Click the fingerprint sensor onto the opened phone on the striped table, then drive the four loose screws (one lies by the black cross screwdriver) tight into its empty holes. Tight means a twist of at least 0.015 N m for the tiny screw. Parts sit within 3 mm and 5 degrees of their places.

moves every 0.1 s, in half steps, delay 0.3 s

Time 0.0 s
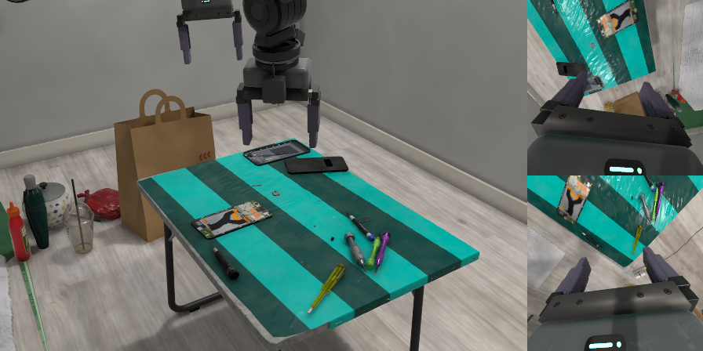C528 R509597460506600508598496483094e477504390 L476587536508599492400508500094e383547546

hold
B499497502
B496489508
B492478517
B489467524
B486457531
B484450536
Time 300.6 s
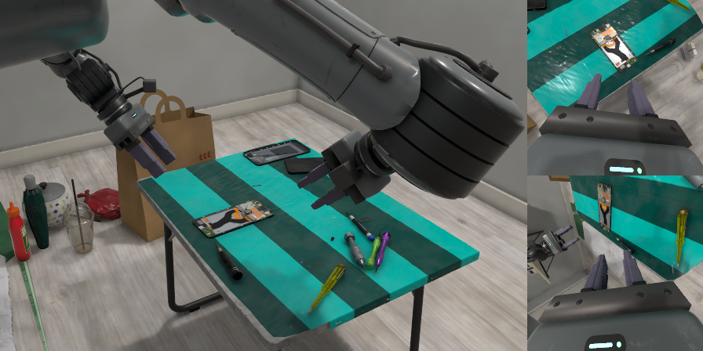C528 R521619456440568542556573461030e539548360 L453633506563577487479500402048e343550539

done
